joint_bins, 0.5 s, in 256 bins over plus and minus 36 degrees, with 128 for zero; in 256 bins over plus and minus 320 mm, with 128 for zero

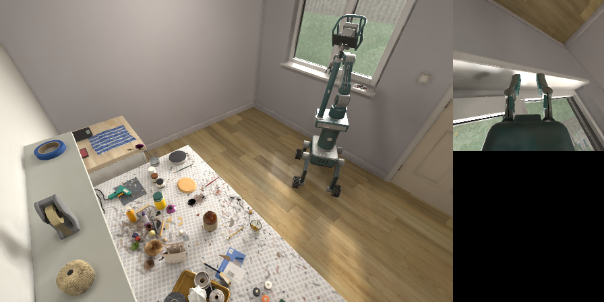R joints -7 28 82 15 48 0, 640 112 286, 34 24 -91, -1 97 25, 26. Base. Camera -2051 489 1210, 72 23 -65, 30 -95 0

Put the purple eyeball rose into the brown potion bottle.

126 128 127 127 127 133 95 128 128 128
